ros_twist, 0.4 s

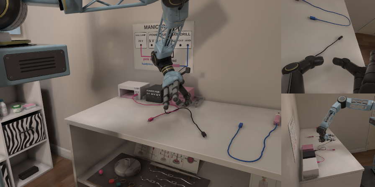R 729 -126 78, -18 -63 -75, -96 -5 27, 24, tips 0 -25 158, 30 125 157, 0 23 160, -30 119 162. Base. Camera -128 -655 420, 70 66 -27, 68 -73 -4

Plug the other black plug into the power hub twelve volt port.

twist: {linear: {x: -0.069, y: -0.123, z: -0.021}, angular: {x: -0.01, y: -0.27, z: -1.15}}
gripper: {position: 0.024}
thumb: {thumb_x: 0.000, thumb_y: 0.000, thumb_z: 0.000}
index: {index_x: 0.000, index_y: 0.000, index_z: 0.000}
middle: {middle_x: 0.000, middle_y: 0.000, middle_z: 0.000}
ring: {ring_x: 0.000, ring_y: 0.007, ring_z: -0.006}
cmd_vel: {linear: {x: 0.000, y: 0.000}, angular: {z: 0.000}}
